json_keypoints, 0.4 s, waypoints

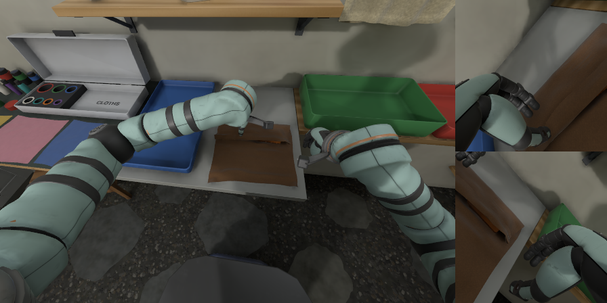R 486 -156 71, 8 0 -100, 100 1 8, 32, tips 13 17 105, 17 61 105, 4 62 106. L 566 34 51, -3 1 -100, -100 0 3, 24, tips 13 -21 104, 18 -58 105, 3 -57 105. Base. Head 9 41. Camera 212 12 455, 54 11 -83, 14 -99 -4
{"right": {"points": [476.1, -155.8, 190.8, 460.0, -155.9, 69.1, 511.7, -155.6, 73.3], "thumb": [12.8, 17.0, 104.6], "index": [17.4, 61.3, 105.2], "middle": [3.8, 61.6, 105.6]}, "left": {"points": [569.0, 32.7, 171.4, 543.6, 33.5, 52.1, 588.0, 33.6, 50.9], "thumb": [12.9, -20.7, 104.0], "index": [17.9, -58.2, 105.0], "middle": [3.3, -57.3, 104.7]}, "base": [0.0, 0.0, 0.000], "head": [0.149, 0.719]}

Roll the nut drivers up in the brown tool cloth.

{"right": {"points": [471.5, -164.2, 191.5, 446.3, -164.0, 71.3, 498.4, -163.6, 71.6], "thumb": [12.9, 16.7, 104.6], "index": [17.4, 61.7, 105.9]}, "left": {"points": [582.8, 22.8, 164.8, 548.4, 22.9, 47.8, 592.7, 23.0, 43.2], "thumb": [12.7, -20.0, 104.4], "index": [17.9, -58.1, 105.0], "middle": [4.0, -57.5, 104.6]}, "base": [-0.1, 0.0, 0.000], "head": [0.147, 0.720]}
